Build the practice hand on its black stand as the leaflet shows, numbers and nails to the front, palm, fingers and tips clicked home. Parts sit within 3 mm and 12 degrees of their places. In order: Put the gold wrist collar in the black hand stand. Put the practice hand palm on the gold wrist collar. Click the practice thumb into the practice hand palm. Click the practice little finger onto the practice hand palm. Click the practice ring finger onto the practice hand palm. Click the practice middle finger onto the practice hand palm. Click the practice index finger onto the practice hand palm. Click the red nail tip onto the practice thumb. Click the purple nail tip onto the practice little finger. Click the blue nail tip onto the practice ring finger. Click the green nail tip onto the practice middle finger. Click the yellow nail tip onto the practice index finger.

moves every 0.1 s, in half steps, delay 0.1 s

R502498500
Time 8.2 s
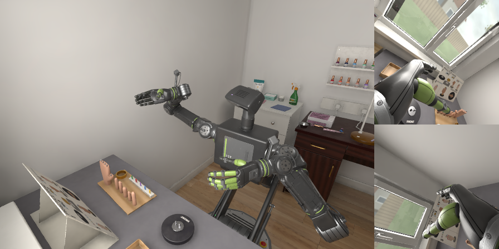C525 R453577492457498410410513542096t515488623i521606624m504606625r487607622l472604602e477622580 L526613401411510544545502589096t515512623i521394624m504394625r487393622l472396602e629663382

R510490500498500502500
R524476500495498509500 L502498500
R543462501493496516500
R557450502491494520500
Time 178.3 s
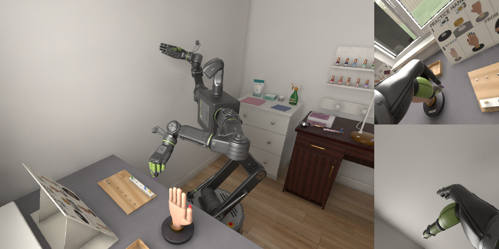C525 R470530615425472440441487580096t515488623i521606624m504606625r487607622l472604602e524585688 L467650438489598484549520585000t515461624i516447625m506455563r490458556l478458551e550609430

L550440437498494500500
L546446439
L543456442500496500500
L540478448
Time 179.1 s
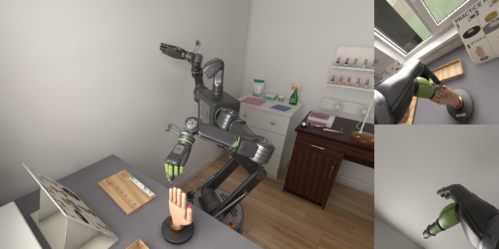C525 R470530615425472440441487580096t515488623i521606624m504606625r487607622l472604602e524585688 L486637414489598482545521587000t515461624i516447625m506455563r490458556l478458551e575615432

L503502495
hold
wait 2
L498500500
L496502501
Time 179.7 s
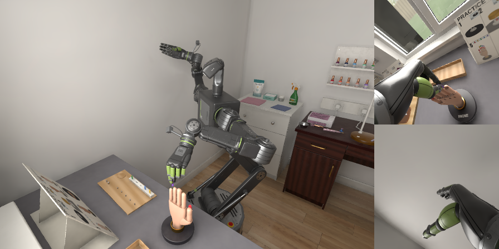C525 R470530615425472440441487580096t515488623i521606624m504606625r487607622l472604602e524585688 L486638414489598482545521587000t515461624i516447625m506455563r490458556l478458551e576615432

L496506503502500502500
L496508503
L496508503500502502500
L496508501
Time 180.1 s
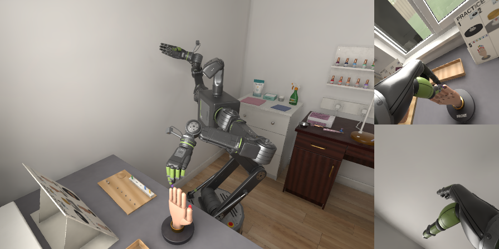C525 R470530615425472440441487580096t515488623i521606624m504606625r487607622l472604602e524585688 L486640414488598483545521587000t515461624i516447625m506455563r490458556l478458551e577615432

L495508497
L493508495
L496508499
L498506500
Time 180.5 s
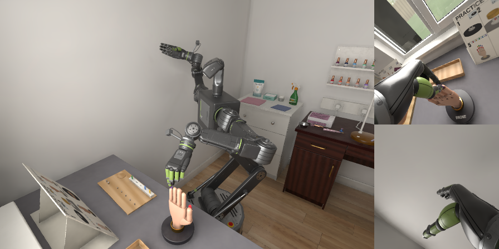C525 R470530615425472440441487580096t515488623i521606624m504606625r487607622l472604602e524585688 L485642413487598483545521587000t515461624i516447625m506455563r490458556l478458551e577615432

L498504500
L498506500
L498506500
L498506500
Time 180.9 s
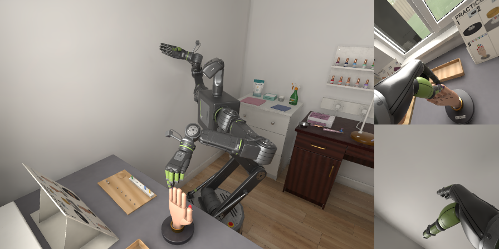C525 R470530615425472440441487580096t515488623i521606624m504606625r487607622l472604602e524585688 L485643413487598483545521587000t515460624i516447625m506455563r490458556l478458551e577616432

L498508500
L498510500
L498500500500500500500
hold
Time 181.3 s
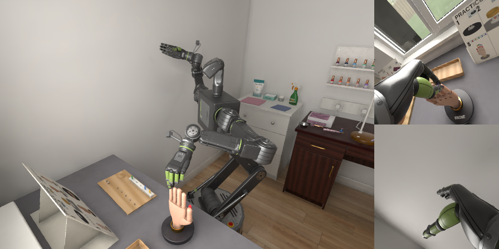C525 R470530615425472440441487580096t515488623i521606624m504606625r487607622l472604602e524585688 L485643414487598483545522587000t515460624i516447625m506455563r490458556l478458551e577616432

hold
hold
hold
hold
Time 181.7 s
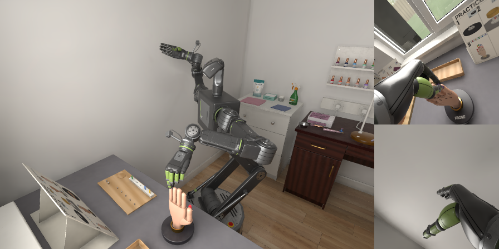C525 R470530615425472440441487580096t515488623i521606624m504606625r487607622l472604602e524585688 L485643413487598483545522587000t515460624i516447625m506455563r490458556l478458551e577616432

hold
Lt501488496i502512496r500499500
L500502498t502486495i503514495
L502504498
L500508498
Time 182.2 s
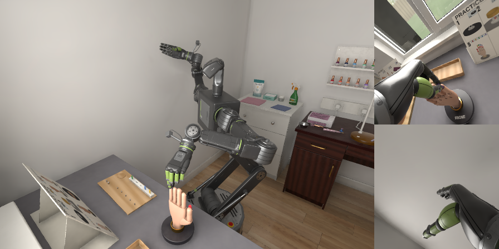C525 R470530615425472440441487580096t515488623i521606624m504606625r487607622l472604602e524585688 L485643413487598483545522587000t515460624i518447626m506455563r490457556l478458551e578616432

hold
L500506500i500514494
hold
hold
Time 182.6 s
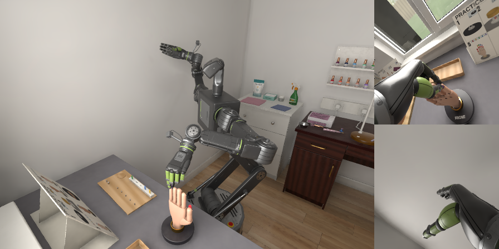C525 R470530616425472440441487580096t515488623i521606624m504606625r487607622l472604602e524585688 L485643413487598482545522587000t515459624i518447626m506455563r490457556l478458551e578616432

hold
L500506498
L500508498
L500510498502498498500
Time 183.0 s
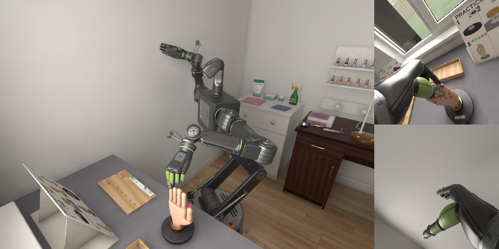C525 R470530615425472440441487580096t515488623i521606624m504606625r487607622l472604602e524585688 L485643413487598482545522587000t515459624i517447626m506455563r490457556l478458551e578616432

L500512498
L500516498
L500518498
L500520498
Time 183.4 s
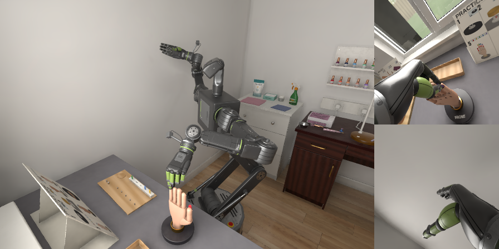C525 R470530616425472440441487580096t515488623i521606624m504606625r487607622l472604602e524585688 L486644413487598482544522587000t515459624i517447626m506455563r490457556l478458551e578616432

L499522496
L501526496
L501530496
L497502496500500500500
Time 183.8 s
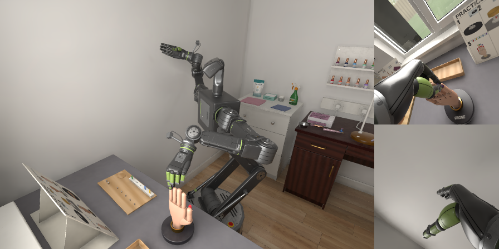C525 R470530616425472440441487580096t515488623i521606624m504606625r487607622l472604602e524585688 L486644413486597482544523587000t515459624i517447626m506455563r490457556l478458551e578616432

L499502496502500498500
L497504496
hold
hold
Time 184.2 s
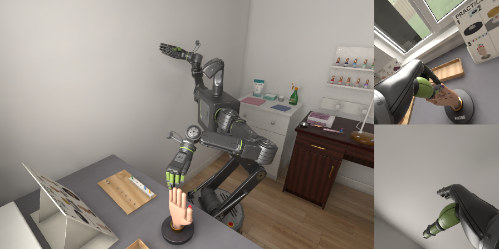C525 R470530615425472440441487580096t515488623i521606624m504606625r487607622l472604602e524585688 L485644413486597482545522587000t515460624i517448625m506455563r490457556l478458551e578616432

hold
L500504498
L500504500498500500500
L500504500494500503500
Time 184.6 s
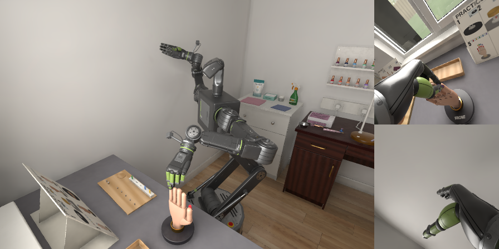C525 R470530615425472440441487580096t515488623i521606624m504606625r487607622l472604602e524585688 L486644413486597482545522587000t515460624i517448625m506455563r490457556l478458551e578616432

L502506500491500506500
L502506500489500508500
L502506500489498508500
L500508500489498506500
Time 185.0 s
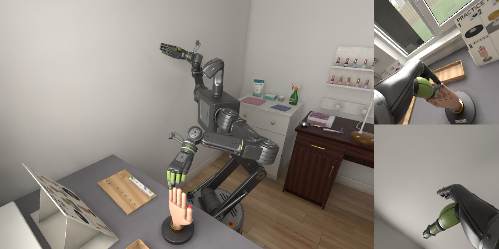C525 R470530616425472440441487580096t515488623i521606624m504606625r487607622l472604602e524585688 L486644413481595475543531585000t515460624i517448625m506455563r490457556l478458551e581617433

L500508498491500506500
L500508498495500505500
L500512498
L499514496
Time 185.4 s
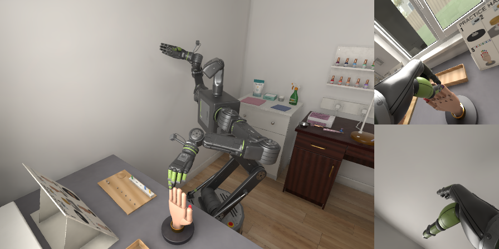C525 R470530616425472440441487580096t515488623i521606624m504606625r487607622l472604602e524585688 L486644414477593470542537583000t515460624i517447626m506455563r490457556l478458551e582617433

L499518496500500498500
L499522496
L499526496
L501530494
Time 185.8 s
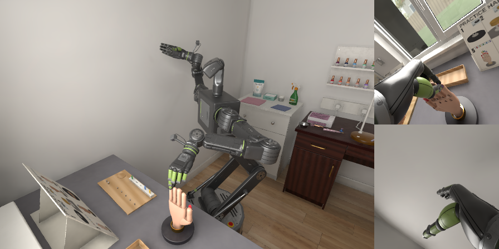C525 R470530616425472440441487580096t515488623i521606624m504606625r487607622l472604602e524585688 L486645414476592468541539582000t515459624i517447626m506455563r490457556l478458551e582617434

L501532494
L497502494502500498500
L497502494
hold
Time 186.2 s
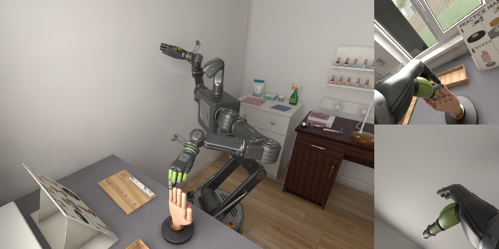C525 R470530616425472440441487580096t515488623i521606624m504606625r487607622l472604602e524585688 L486644414476592469542539582000t515459624i517446626m506455563r490457556l478458551e582617434

hold
hold
hold
L498500498500500500500
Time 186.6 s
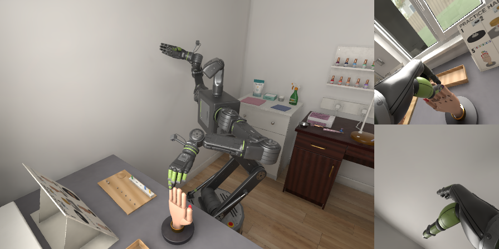C525 R470530616425472440441487580096t515488623i521606624m504606625r487607622l472604602e524585688 L486644414476592469542539582000t515459624i517447626m506455563r490457556l478458551e582617434

hold
hold
hold
L498500500
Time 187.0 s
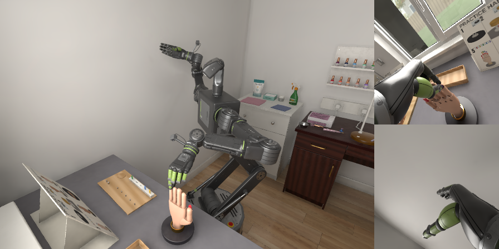C525 R470530615425472440441487580096t515488623i521606624m504606625r487607622l472604602e524585688 L486644414476592469542539582000t515459624i517447626m506455563r490457556l478458551e582617434

hold
hold
hold
Lt502488496i502513495
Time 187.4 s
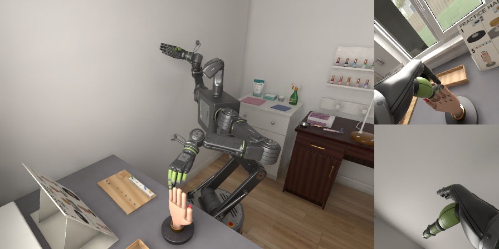C525 R470530615425472440441487580096t515488623i521606624m504606625r487607622l472604602e524585688 L486644414476592469542539582000t515459624i517447626m506455563r490457556l478458551e582617434

Lt501495498i501506498
Lt500501500i500499500
Lt500503500i500497500
Lt500504500i499495500
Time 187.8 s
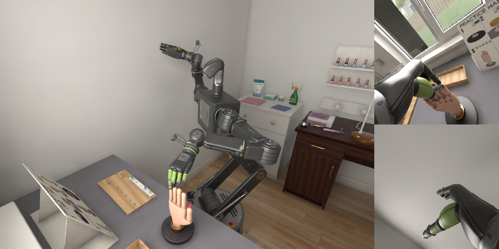C525 R470530615425472440441487580096t515488623i521606624m504606625r487607622l472604602e524585688 L486644414476592469542539582000t514461624i517446626m506455563r490457556l478458551e582617434

Lt500504500
Li499496500
Lt500501500m500500501r500500501l500500501
L498498500t501501500i500497500m500502504r500503503l500502504
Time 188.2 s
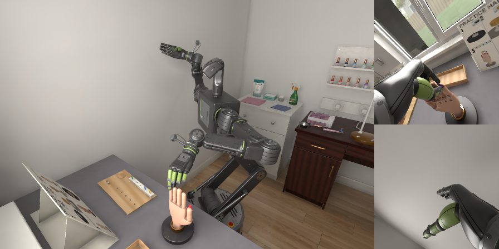C525 R470530615425472440441487580096t515488623i521606624m504606625r487607622l472604602e524585688 L486645414476592469542539582002t514465624i516441626m506455563r490457556l478458551e582617434

L498486500502500498500t501502500m500501503r500502506l500501503
L498468498i499498500m500501507r500501504l500501504
L488470514505500507500m500500504r500500503
L476486537509500517500r500500502l501502504
